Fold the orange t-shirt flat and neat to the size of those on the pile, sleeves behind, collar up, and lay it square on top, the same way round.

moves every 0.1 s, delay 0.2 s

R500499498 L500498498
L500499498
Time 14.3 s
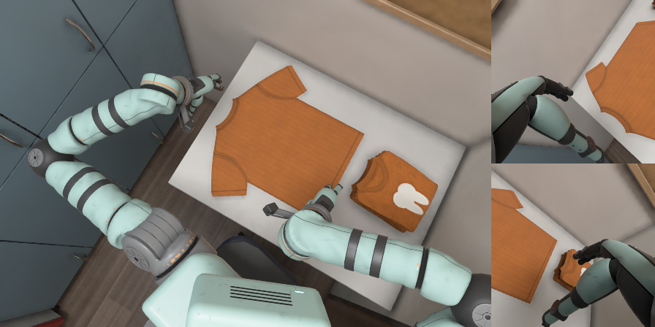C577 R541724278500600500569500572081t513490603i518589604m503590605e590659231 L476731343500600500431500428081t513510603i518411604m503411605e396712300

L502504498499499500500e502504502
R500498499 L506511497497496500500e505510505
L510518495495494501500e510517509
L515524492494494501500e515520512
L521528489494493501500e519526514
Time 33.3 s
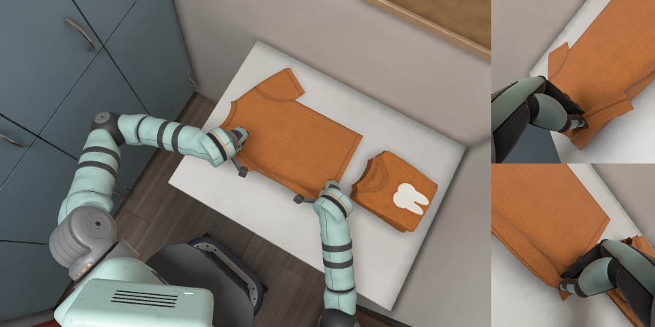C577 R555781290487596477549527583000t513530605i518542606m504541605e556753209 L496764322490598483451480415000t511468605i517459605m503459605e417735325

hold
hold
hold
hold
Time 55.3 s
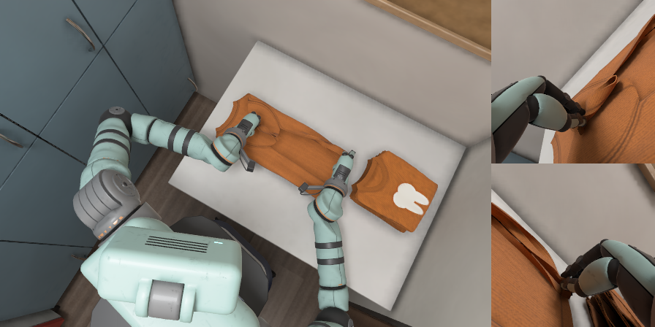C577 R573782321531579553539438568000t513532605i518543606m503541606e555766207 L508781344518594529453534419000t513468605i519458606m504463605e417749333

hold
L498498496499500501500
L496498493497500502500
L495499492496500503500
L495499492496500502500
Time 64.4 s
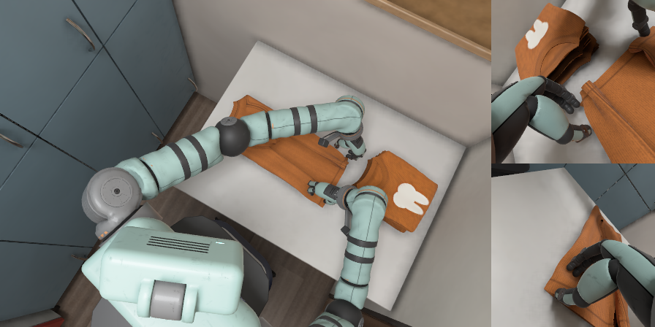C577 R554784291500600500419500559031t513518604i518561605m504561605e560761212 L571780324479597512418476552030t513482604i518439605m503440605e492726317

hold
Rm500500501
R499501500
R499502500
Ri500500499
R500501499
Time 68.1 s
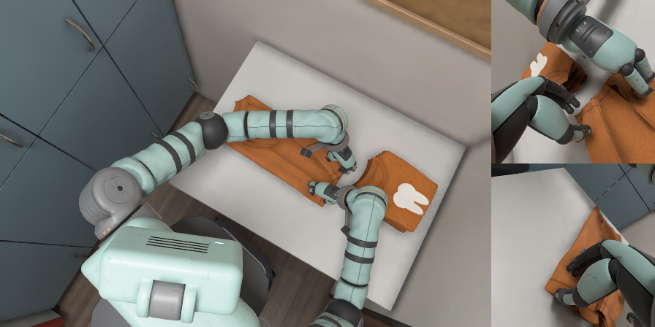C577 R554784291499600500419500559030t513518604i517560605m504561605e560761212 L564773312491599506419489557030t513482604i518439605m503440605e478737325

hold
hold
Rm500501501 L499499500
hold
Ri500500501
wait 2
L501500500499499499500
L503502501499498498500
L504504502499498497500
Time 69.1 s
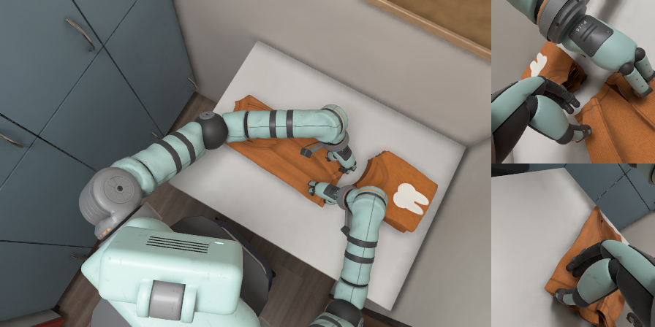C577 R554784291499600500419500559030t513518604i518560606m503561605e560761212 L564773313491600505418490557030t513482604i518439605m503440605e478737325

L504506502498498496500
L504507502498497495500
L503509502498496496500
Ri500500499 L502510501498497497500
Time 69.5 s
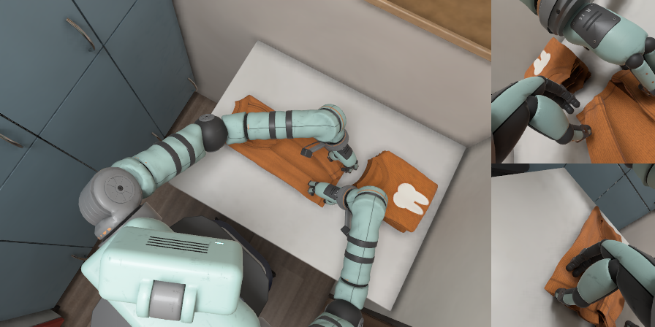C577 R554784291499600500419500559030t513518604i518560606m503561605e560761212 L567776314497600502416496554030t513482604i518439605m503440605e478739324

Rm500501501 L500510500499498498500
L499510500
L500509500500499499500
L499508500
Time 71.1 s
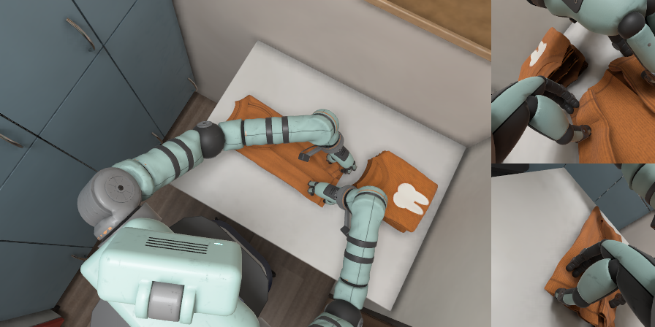C577 R553784292499600500419499559030t513518604i518560606m503560605e560761212 L568784314500600500414500550030t513482604i518439605m503440605e476743321

hold
hold
hold
Rm500503501 Lt501500500
Ri500500501
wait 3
Rt500504500i500496500m500497501 Lt500495500i500504501m500504501
R498502501i500495500m500496500 L497503501i500504500
R497502501t500504500i500494500m500496500 L496502501t500494500i500505500m500505500
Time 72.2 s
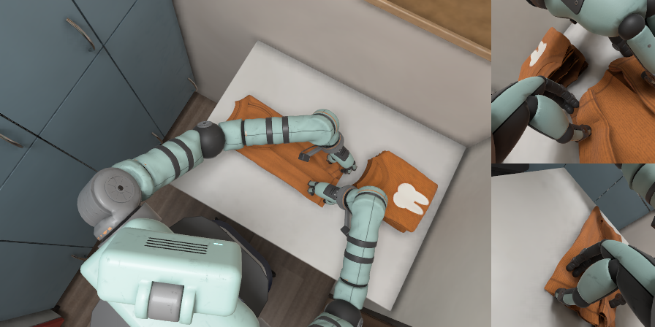C577 R553784292499600500419499559030t513518604i518560605m504560605e560761212 L568784314500600500414500550030t513482605i518440605m503440605e476743321

R497502501t500504500i500494500m500496500 L496502502t500494500i500507500m500506500
R497501502t500504500i500494500m500496501 L497503502t501495500i500506500m500506500
R497502502t500504500i500494500m500497501 L497503501t500495500i500507500m500505500
R497502501t500504500i500494500m500497501 L496502501t500494500i500508500m500506500
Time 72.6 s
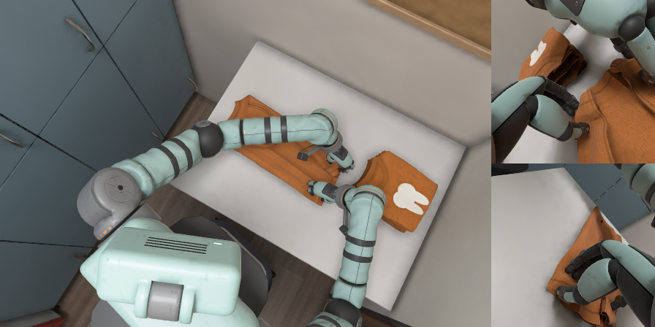C577 R552785292499600500419499559019t513523604i518554606m504554604e560761213 L566784315500600500414500550019t512477605i518445606m503446606e475744322

R498502501t500504500i500494500m500497501 L496502502t500494500m500506500
R498502502t500504500i500494500m500497501 L496502502t501494500i500509499m500506500
R497502502t500505500i500494499m500497501 L496503501t500493499i500509498m500506499
R497502501t500505500i500494499m500497501 L497502501t500493499i500509497m500507499
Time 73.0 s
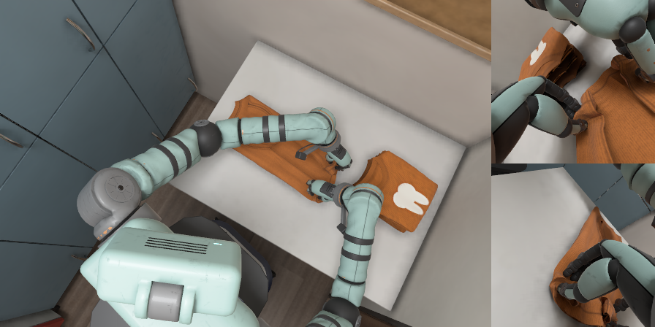C577 R551785293499600500419500559009t513527605i518547606m504549604e559761214 L565784315500600500414500550007t512472605i518451607m503453606e474744322

Rt499505500i500494499m500497501 Lt501498499i500504499m500507499
Rt499506500m500497501 L498503501m501507499
Rt499508499m500497501 Lt502486496i498510497m501505497
Rt500504499i500498500m500496501 Lt503474489i498518492m501508494
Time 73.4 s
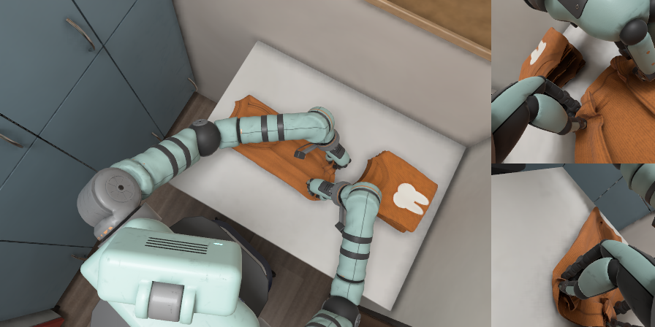C577 R550785294500600500419500559002t513529605i518542605m504544604e559761215 L565784315500600500414500550003t512471605i519454606m503457607e474744323

Rt501509498i499496499m499500500 L498502500t505464481i497525487m501511492
Rt502522492i498488495m500496498 Lt505464481
Rt504534484i497480489m501493495 Li499525487
Rt505538479i496477486m501490494
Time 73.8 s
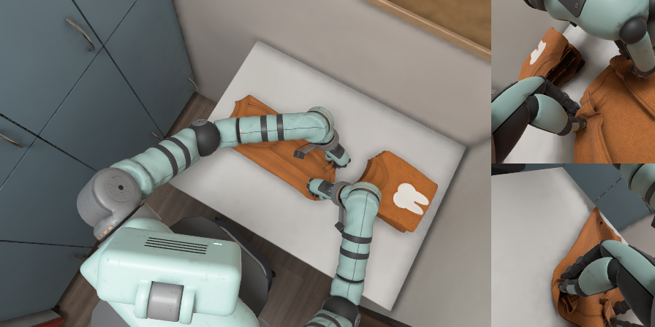C577 R550784294500600500419500559000t512529606i518541605m503542605e559762215 L564784316500600500414500550001t512470605i517455606m503458605e473744323

L499502500
Ri496478487
Lm500512493
Rm500490495
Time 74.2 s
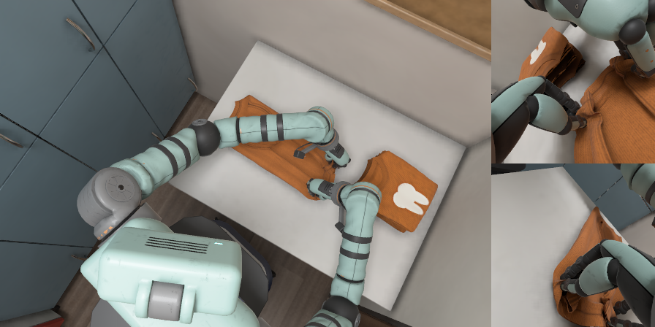C577 R550785294500600500419500559000t511532605i518539605m504542604e559762215 L564784316500600500414500550001t513470605i518455606m504458605e473744323

hold
R499499501 L498500501
R496495502 L496496504
R493491503 L494492507500499500500
R491487505 L493487508
R488484506 L491484509500499500500
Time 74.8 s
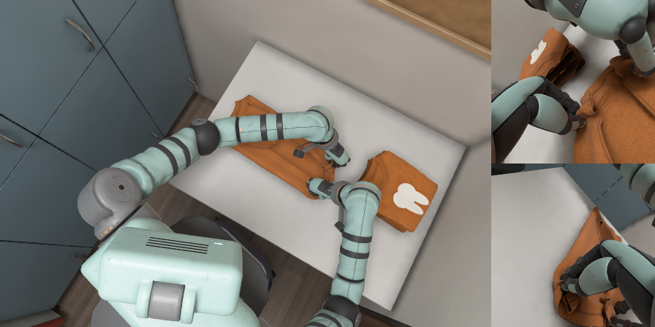C577 R549784295500600499419500559000t511532605i518539604m504542604e559761215 L564783317500600500413500550001t513469605i518455606m504458606e472744324

R486482506 L489482510
R486481507 L488482512
R486481508 L487481512500499500500
R485481509 L486481512
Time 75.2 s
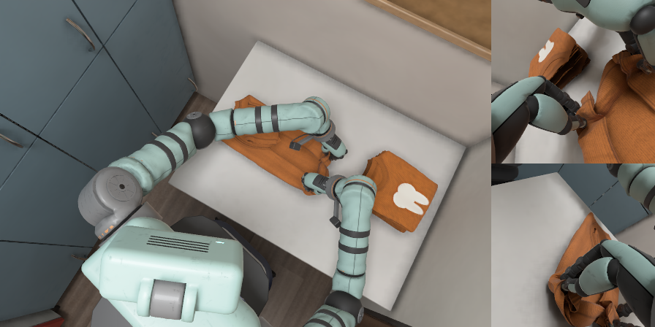C577 R544777298500600500419500559000t511532605i518539604m504542604e561758220 L560777322500600500413500549001t512469605i518455606m504458606e468742329

R484481509e498494516 L486481512
R484482509 L486482512
R485483509 L486483511
R487485509 L487484510500499500500
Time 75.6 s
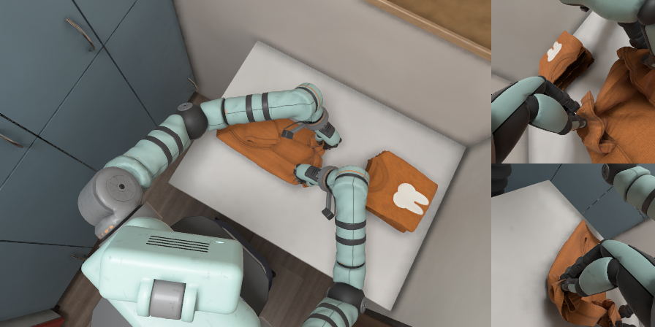C577 R538769302500600500419500559000t510532605i518539604m504542604e561755226 L554769327500600500412500548001t512469605i518455606m504458606e463740334

R488487508 L488486509
R490489506501500500500 L490488507
R491491504 L491490505
R494493502 L494493503
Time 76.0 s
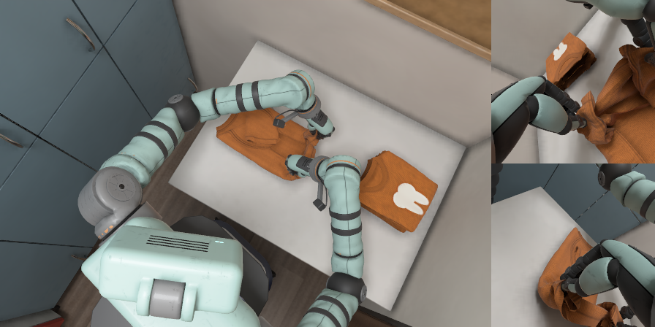C577 R532763306500600500419500559000t510532605i518539604m504542604e561752231 L549763332501600501412500547001t512469605i518455606m504458606e459737338

hold
L499499499500500501500
R500499499
hold
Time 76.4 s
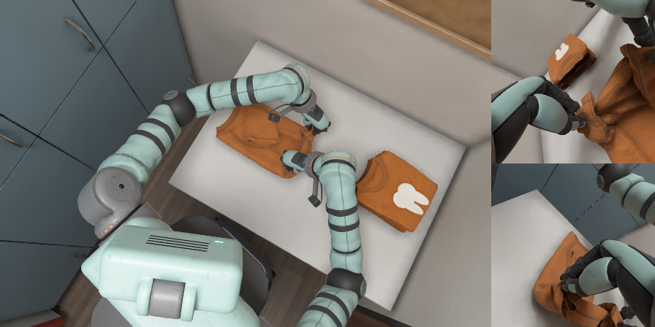C577 R530761307500600500419500559000t510532605i518539604m504542604e561751233 L547761334500600500412500547001t512469605i518455606m504458606e458736339

L500498499
hold
R498495500 L498495500
R495491502 L495491503500500499500
R492487504499500499500 L492487506499500499500
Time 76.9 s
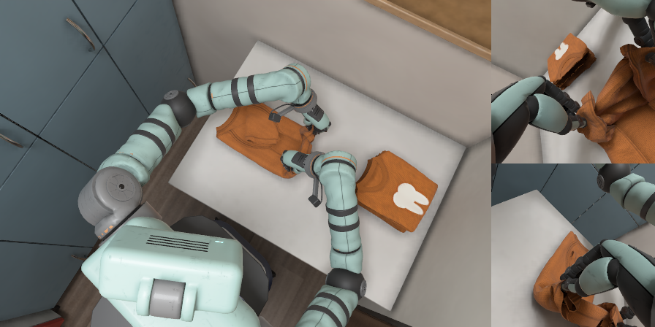C577 R530761308500600500419500559000t510532605i518539604m504542604e561751233 L547760334500600500412500547001t512469605i518455606m504458606e458736339

R490485505499501498500e498491513 L490486507499500499500
R488485506e499489513 L489485508
R486485507499501499500e505484513 L488485509499500499500
R485486507499501499500e504483514 L487486510499500498500
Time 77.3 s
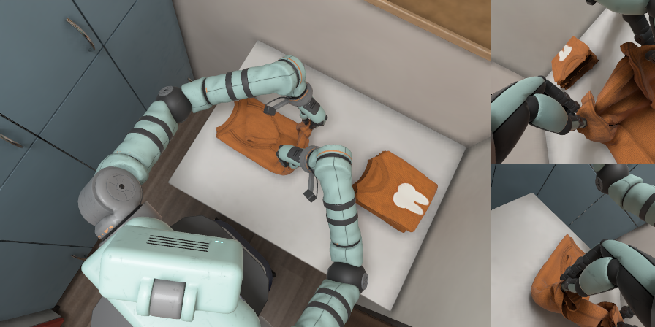C577 R526755310502600499420502560000t510532605i518539604m504542604e561747238 L543755337501600499412502547001t512469605i518455606m504458606e455734341

R484488508500501499500e501485514 L485488511499500498500
R483492509499502498500e500483514 L483492511499500498500
R481496510499502497500e500482514 L482497512499500498500
R480501511499501497500e497484515 L481501513498500497500
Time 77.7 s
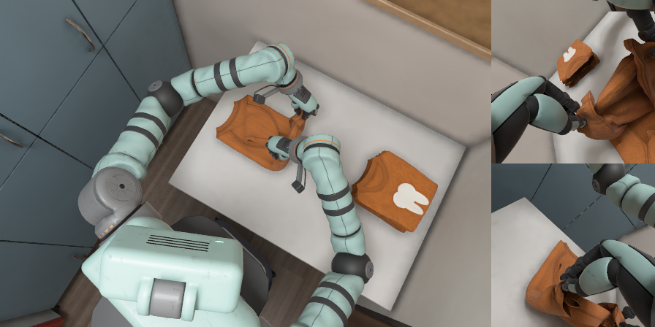C577 R519751315504600497421505561000t510532605i518539604m504542604e562739244 L537750343505600498412505547001t512469605i518455606m504458606e448732344

R479506511498501497500e494486515 L479506513498500497500
R479510512498502496500e492486515 L479511513498500497500
R479513512499501496500e487491515 L478513513498500496500
R479515511499501496500 L479515513498500496500
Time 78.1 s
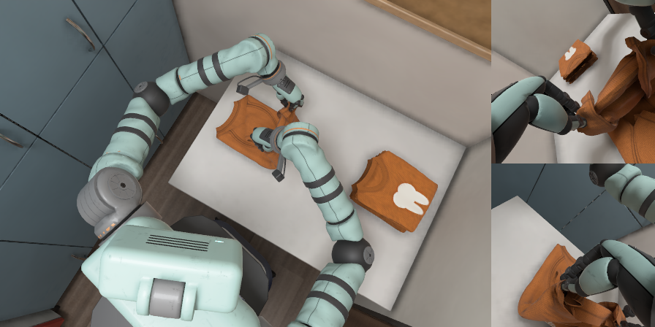C577 R510754320510599494423512563000t510532605i518539604m504542604e560731251 L528753349510599495412511547000t513469605i518455606m504458606e439736344

R479515510499501496500 L480515512498500496500
R481514509499501497500t507535481 L481515510498500496500
R483514508499501497500 L483515509498500497500
R484515508499502497500 L485515508498500497500
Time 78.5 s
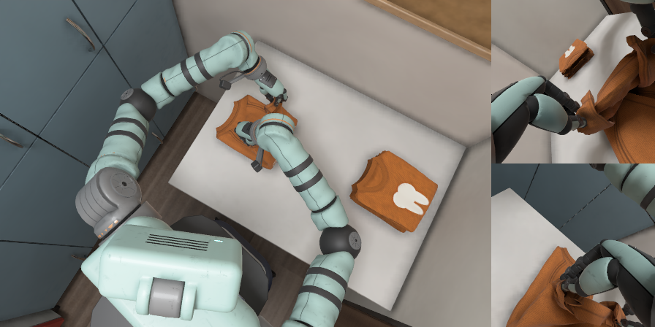C577 R502761326516598491425518563000t510532605i518539604m504542604e552731257 L519761355516598491413519546000t513469605i518455606m504458606e430741341

R486515507499502497500 L486515508498500496500e494512491
R487515506499501497500e486494508 L488515506498500496500
R488514505499501498500e490489509 L489514505498500497500
R490513504500501498500e491489508 L490513505499500498500
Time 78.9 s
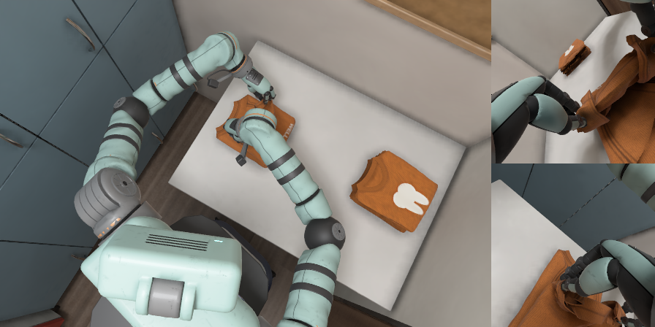C577 R495768330520597488427523564000t510533605i518539604m504542604e544730261 L513768359522597488415525545000t513469605i518455606m504458606e426746337

R491512503500500498500e491490507 L492512504499500498500
R493510502500500498500e492492506 L493511503499500498500
R495509502499501499500e491495505 L494509502499500498500
R496505501e493497504 L496505501
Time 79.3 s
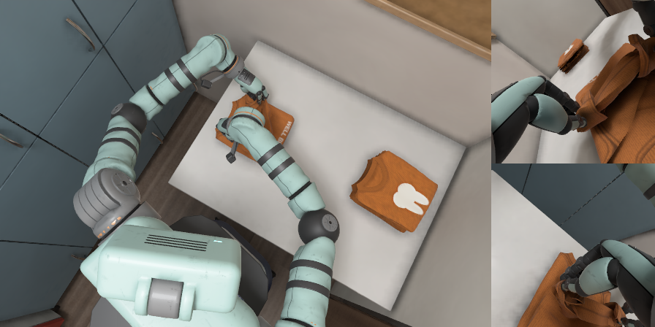C577 R491774332523596487428526565000t510533605i518539604m504542604e541725264 L509774361526596485416530545000t513469605i518455606m504458606e424749335

R498501499 L498501499
hold
hold
hold
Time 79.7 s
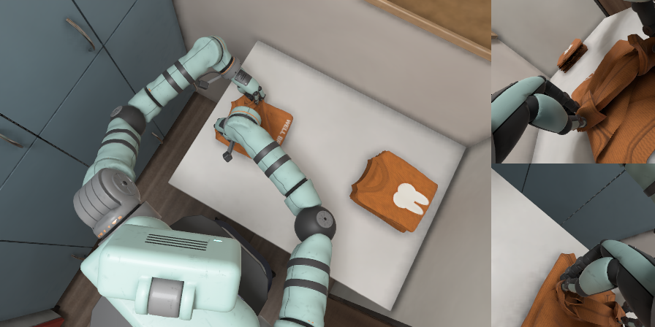C577 R490776332523596486429527565000t510533605i518539604m504542604e539725265 L508776362527595485416531544000t513469605i518455606m504458606e424750334

hold
hold
L501498499
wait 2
R500498499501500500500 L500498498
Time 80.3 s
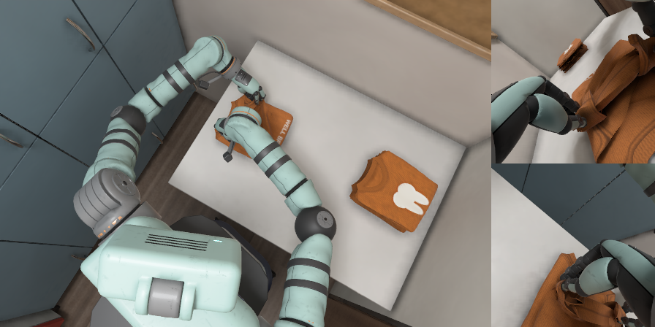C577 R490776332523596486429527565000t510533605i518539604m504542604e539725265 L508776362526595485416531545000t513469605i518455606m504458606e424749334

R500499499502500502500t506530484i497483490m500493495 L500498498502500503500t504470484i498522489m500509494
R500499498503500505500t504513494i499498498m500503499e508503496 L500499499504500506500t502486494i500505498m500498498
R500499498504500507500t503493499i500514501m500512500 L500499499505500508500t500505499i500491499m500488500
R500499499504500507500t503487500i500517501m501513501e510503495 L500499499505500508500t500511500i500487500m500485500
R500500499504500507500t504484500i499519500m501515501 L500499499504500508500t500514500i499484499m501485500
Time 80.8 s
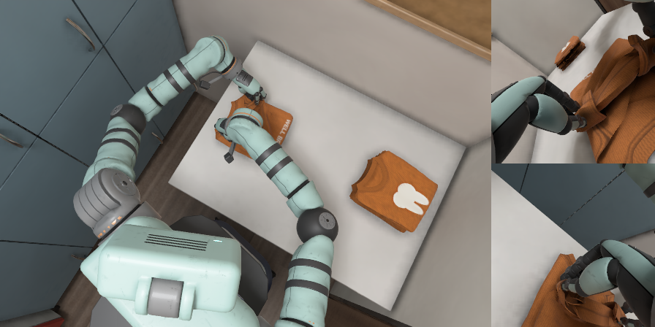C577 R490776333519598489428521566000t510533604i518541605m503545604e543726263 L508776362521597488414524545002t513469604i518453607m502455605e424748336

R500500499504500507500t501489501i499512500m500508501 L499499499504500508500t500510500i500491499m501492500
R499500498504500508500t500496500i500504500m500503500 L500499499505500508500t500504500i500498499m501498500
R500500498504500508500 L500499498505500507500
R500500498504500507500t500501500m500499500 L500500498504500508500t500499500i500502500
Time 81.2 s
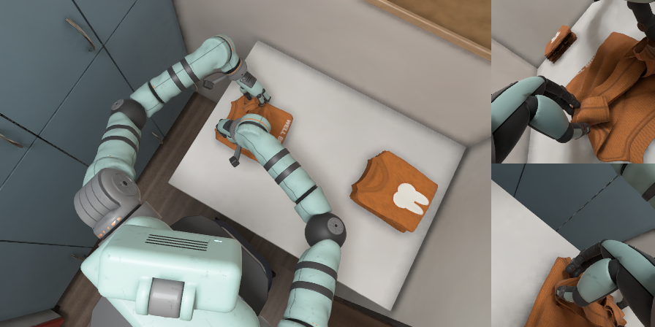C577 R490777333508600495426509567028t513519604i517560605m504560605e546729260 L508777362508600495412510547029t513481604i518439605m504440605e425745338

R500500499504500506500 L500499499504500507500
R500499499503500504500 L500498499503500504500
hold
L499498499
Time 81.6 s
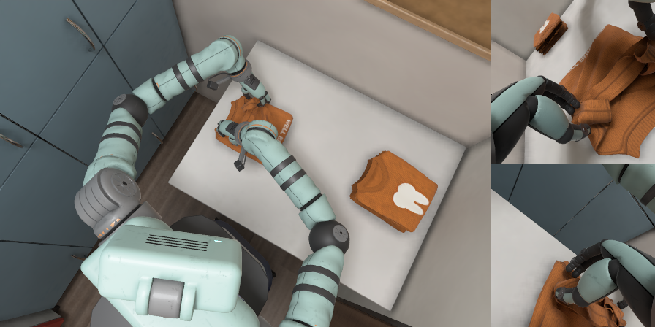C577 R489778333498600501426497567027t513520604i518559605m504559605e549733257 L507778362498600501412497547026t513480604i518441605m504441605e427743340

hold
hold
hold
hold
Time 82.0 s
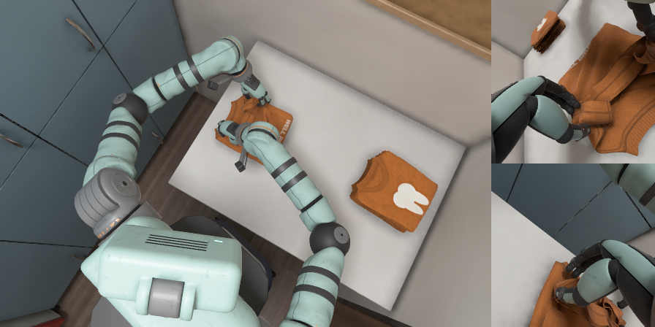C577 R489778333497600502426497567026t513520604i518559605m504559605e549733257 L507777362497600502412497547026t513480604i518441605m504441605e426743340

hold
R501498499t500496500i500504500m500504500 L500498498500500501500t500504500i500496500m500496500
R502498500501500501500t500491500i500509500m500510500 Lt500510500i500490500m500490500
R502498500t500485500i500514500m500515500 L500497498501500501500t500515500i500485500m500485500
R502497499500500501500t500486500i500513500m500513500 L500497497t500514500i500487500m500487500
R502497499500500501500 L500497497501500501500t500509500
R501498500501500501500 Lm500496500
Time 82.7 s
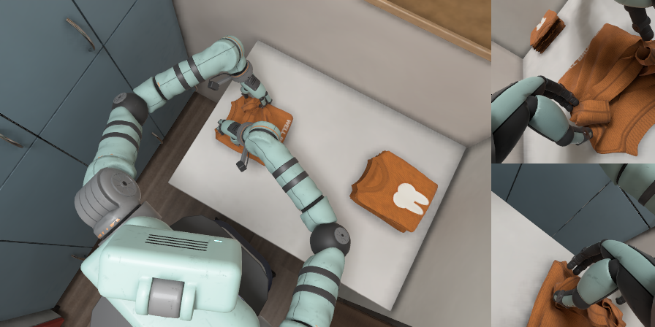C577 R490778334496600502426496567047t513510605i518569605m504570605e549734257 L507777362496600503412495547048t512491604i518430605m504430605e427742340

R501498500501500501500 L500498497501500501500
R502498500501500502500m500501500 L500498497501500502500
R503498499503500505500 L500498497502500504500
R503498498505500507500 L501498497504500507500
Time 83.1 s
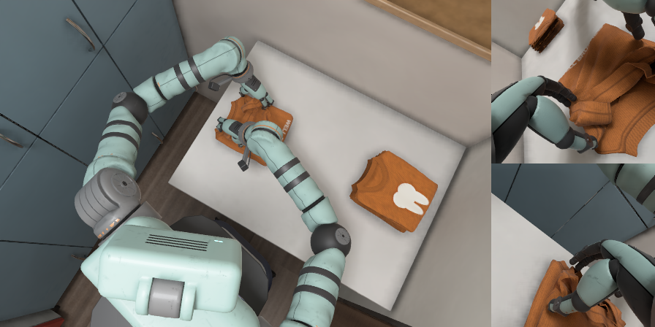C577 R491777334494600503426494567060t513503604i518575605m504575605e549734256 L507777361494600504412493547060t512497604i518425605m504425605e427742340

R503498498505500509500 L502498497505500509500
R502499499505500510500 L502498497506500510500
R502500499505500509500 L501499498506500509500
R502500498505500508500 L501499498505500508500
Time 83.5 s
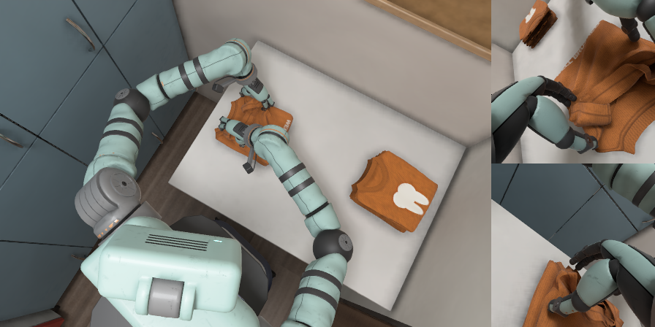C577 R491777334483598510427481566060t513503604i518575605m504576605e551740251 L507777361483598510413480546060t512497604i518425605m504424605e430738342

R499499499503500505500 L499498499503500505500
R496498501 L496498501501500502500
R493498502 L493498502
R492498503 L492498503
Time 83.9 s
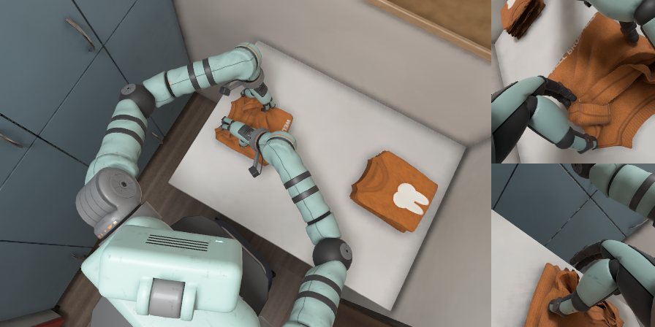C577 R491777335473595515430470565060t513503604i518575605m504576605e551743249 L507777361473595516416469545060t512497604i518425605m504424605e432736344

R492498503 L492498503
R491498503 L491498503
R490498504 L490498504
R489498505 L489498505
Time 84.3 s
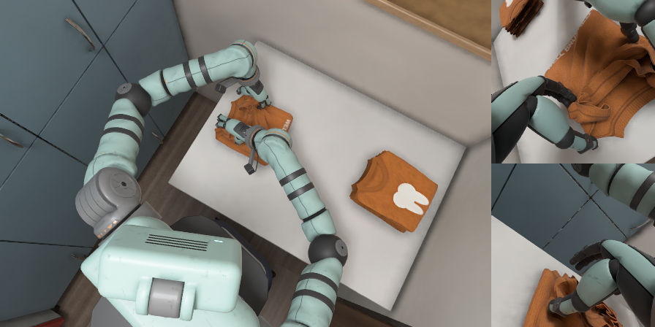C577 R488777337474595515430471565060t513503604i518575605m504576605e548742251 L503777363473595516416469545060t512497604i518425605m504424605e429736344

R488498505501501500500e493492509 L488498506
R487497506e495487511 L487497507
R486497507500501501500e493486512 L486497507
R485497506499502501500e491487512 L486498506
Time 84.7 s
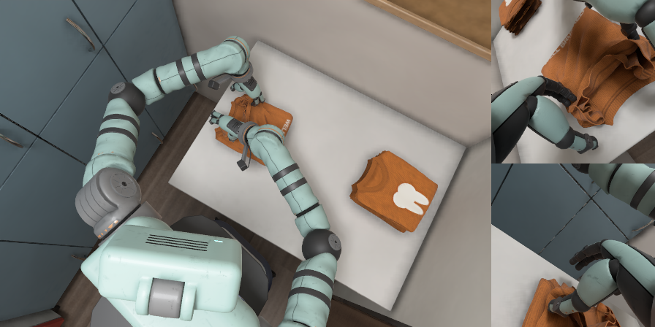C577 R483777340474595515430470565060t513503604i518575605m504576605e545739255 L498777366474595516416469545060t512497604i518425605m504424605e425735344

R487497505e491489510 L487497506
R490497504500501500500e492491508 L489496505
R493495502500502500500e495491506 L492495503500499499500
R497494500e499490505 L494493502500498498500
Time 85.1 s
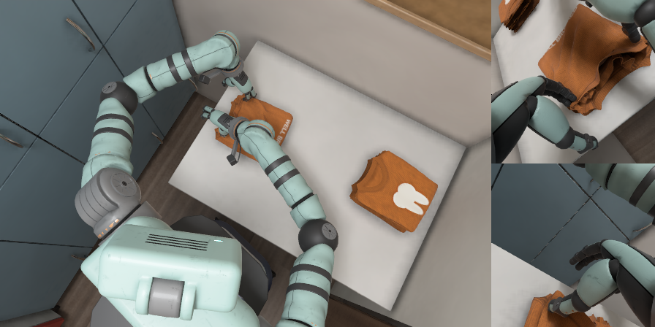C577 R477777343473595515432470567060t513503604i518575605m504576605e541734260 L492776370474595516416469545060t512497604i518425605m504424605e420734344

R498492499499502499500e501489505 L495491501499498498500
R498489498499503499500e503487505 L495490500499498498500
R499487498499503500500e504486505 L496488501500498498500
R499487498499502500500e503485505 L497487501500498498500
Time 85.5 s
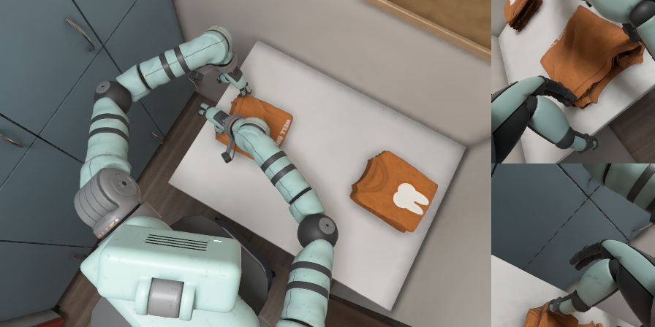C577 R475774344475596515434472569060t513503604i518575605m504576605e542729262 L490774371476596514414472543060t512497604i518425605m504424605e417733344

R499488498499501499500e503486505 L498488499
R499488498499501499500e502486505 L499488499500498499500
R499489498e502487504 L500489500499498498500
R499490497500501500500e501489503 L500491499
